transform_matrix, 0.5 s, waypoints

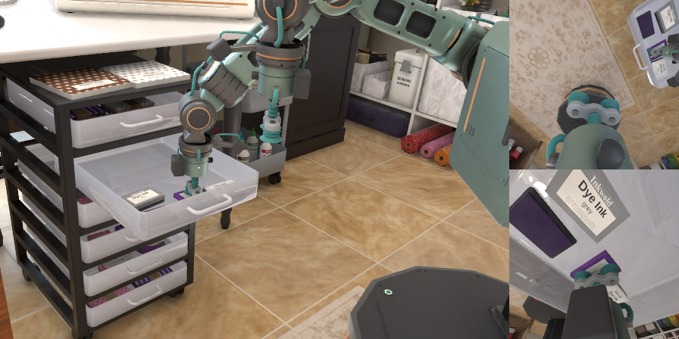R 629 -134 481, 0 0 -100, 38 -92 1, 0. L 494 83 724, 0 0 -100, 0 -100 0, 40. Camera 525 779 994, -2 -90 -43, -100 -2 8
right matrix: 0.925 0.381 0.003 0.629 0.381 -0.925 -0.005 -0.134 0.001 0.005 -1.000 0.481; gripper: 0.000
left matrix: 1.000 0.000 0.002 0.494 0.000 -1.000 0.000 0.083 0.002 0.000 -1.000 0.724; gripper: 0.040

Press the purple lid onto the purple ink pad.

right matrix: 0.943 0.333 0.010 0.632 0.333 -0.943 0.001 -0.132 0.010 0.002 -1.000 0.495
left matrix: 1.000 0.001 0.000 0.495 0.001 -1.000 0.000 0.083 0.000 0.000 -1.000 0.723
